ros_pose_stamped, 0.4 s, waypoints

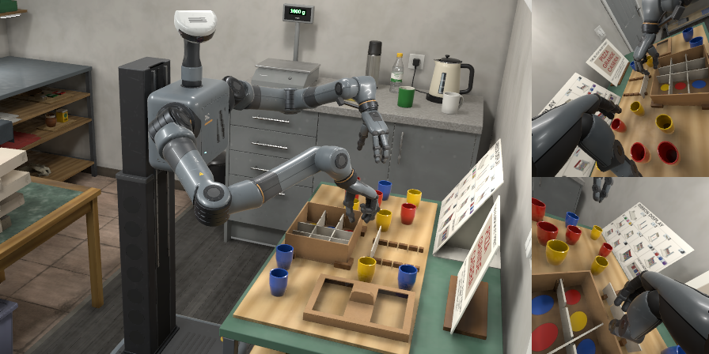R 620 -91 114, 1 1 -100, 81 58 2, 24, tips 17 27 124, 25 67 125, 6 67 125, -13 40 67. L 595 206 212, -1 0 -100, -70 72 1, 96, tips 17 13 122, 29 -106 123, 6 -107 125, -13 -40 67. Base. Camera 825 -1721 878, -27 89 -37, 95 31 5
right_pose: {position: {x: 0.6205, y: -0.0906, z: 0.1140}, orientation: {x: 0.458, y: 0.889, z: 0.007, w: 0.003}}
right_gripper: {position: 0.0239}
right_thumb: {thumb_x: 0.0168, thumb_y: 0.0267, thumb_z: 0.1236}
right_index: {index_x: 0.0253, index_y: 0.0671, index_z: 0.1248}
right_middle: {middle_x: 0.0056, middle_y: 0.0671, middle_z: 0.1247}
right_ring: {ring_x: -0.0131, ring_y: 0.0403, ring_z: 0.0667}
left_pose: {position: {x: 0.5955, y: 0.2060, z: 0.2119}, orientation: {x: 0.375, y: -0.927, z: -0.003, w: 0.004}}
left_gripper: {position: 0.0960}
left_thumb: {thumb_x: 0.0169, thumb_y: 0.0130, thumb_z: 0.1219}
left_index: {index_x: 0.0291, index_y: -0.1060, index_z: 0.1235}
left_middle: {middle_x: 0.0056, middle_y: -0.1069, middle_z: 0.1246}
left_ring: {ring_x: -0.0131, ring_y: -0.0404, ring_z: 0.0667}
base: {forward: 0.0000, left: 0.0000, turn_left: 0.000}

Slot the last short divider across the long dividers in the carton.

right_pose: {position: {x: 0.6728, y: -0.0919, z: 0.1021}, orientation: {x: 0.660, y: 0.751, z: 0.002, w: 0.000}}
right_gripper: {position: 0.0242}
right_thumb: {thumb_x: 0.0168, thumb_y: 0.0268, thumb_z: 0.1236}
right_index: {index_x: 0.0253, index_y: 0.0673, index_z: 0.1244}
right_middle: {middle_x: 0.0056, middle_y: 0.0672, middle_z: 0.1247}
right_ring: {ring_x: -0.0133, ring_y: 0.0402, ring_z: 0.0668}
left_pose: {position: {x: 0.5955, y: 0.2058, z: 0.2119}, orientation: {x: 0.375, y: -0.927, z: -0.003, w: 0.004}}
left_thumb: {thumb_x: 0.0168, thumb_y: 0.0126, thumb_z: 0.1220}
left_ring: {ring_x: -0.0129, ring_y: -0.0396, ring_z: 0.0670}
